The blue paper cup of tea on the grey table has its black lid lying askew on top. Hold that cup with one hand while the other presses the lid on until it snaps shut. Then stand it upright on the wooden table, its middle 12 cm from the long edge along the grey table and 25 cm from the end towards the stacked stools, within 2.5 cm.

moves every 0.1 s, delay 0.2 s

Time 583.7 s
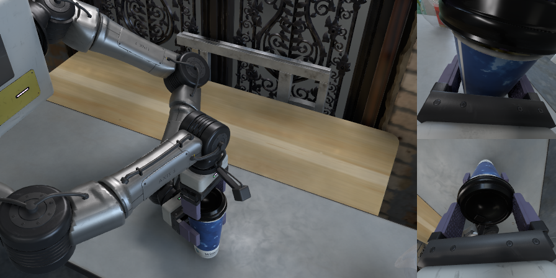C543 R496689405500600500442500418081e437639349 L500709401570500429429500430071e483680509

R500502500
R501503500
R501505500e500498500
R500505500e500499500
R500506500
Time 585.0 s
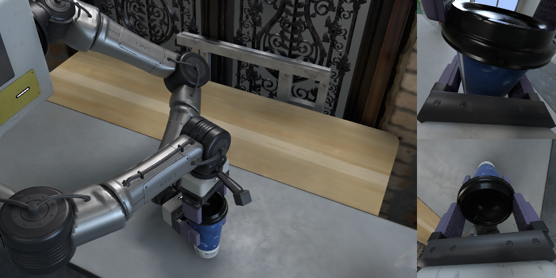C543 R497692405500600500443500418081e437640350 L500709401570499429429500430071e483680509

R498502500
R499501500
R499501500500500500500
hold
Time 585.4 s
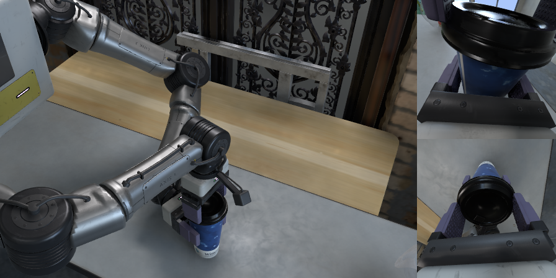C543 R497691405500600500442500418085e437640350 L500709401570499429429500430071e483680509

hold
hold
hold
R500494501
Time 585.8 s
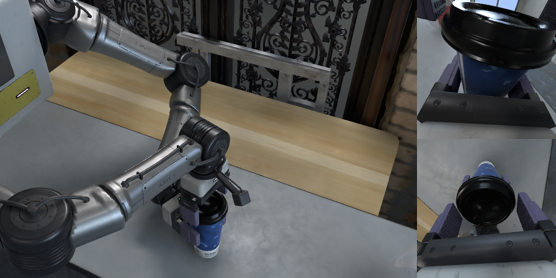C543 R497692405500600500442500418094e437640350 L500709401570500429429500430071e483680509

R500487500
R499478499 L500496500
R498472497 L500492501500499500500
R495466494e498479493 L504486504500497500500
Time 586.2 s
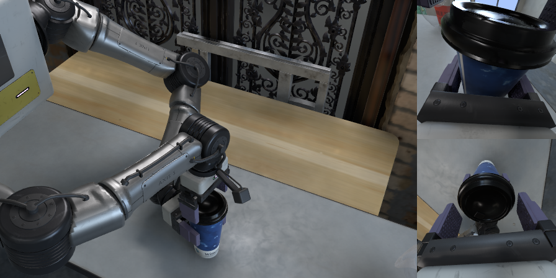C543 R497688405500600500442500418094e437637349 L500709401570500429429500430071e483680509

R493462491e495476488 L509482509500496500500
R491464488 L517482518500495500500e505489515
R489470486 L523487526500495500500e504487522
R489475487 L530489534499493499500e501484527
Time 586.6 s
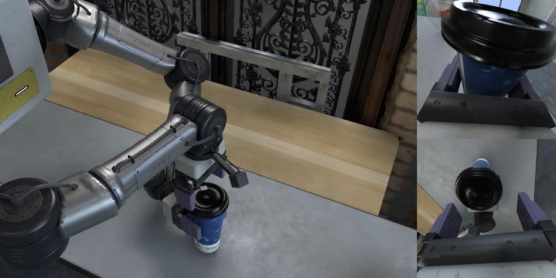C543 R494674402500600500442500418094e435628345 L502704404573500432432500427071e485677513

R490483488 L534494540500492499500e499486530
R492489491 L536495543500492500500e498485531
R495494494 L538496544500491500500e497485530
L538498544500491500500e496487527
